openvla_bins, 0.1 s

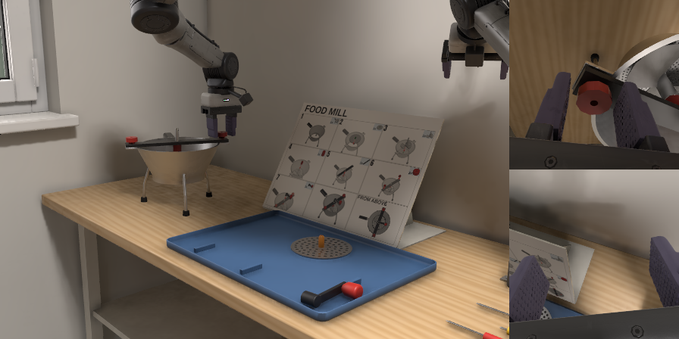R 441 -203 1172, 28 53 80, 92 8 -37, 94. L -88 -101 1562, 0 97 23, -85 12 -51, 42. Base. Camera 447, 0 -97 -23

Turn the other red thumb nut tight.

128 128 128 128 128 128 255 128 128 128 128 89 119 115 128 128 128
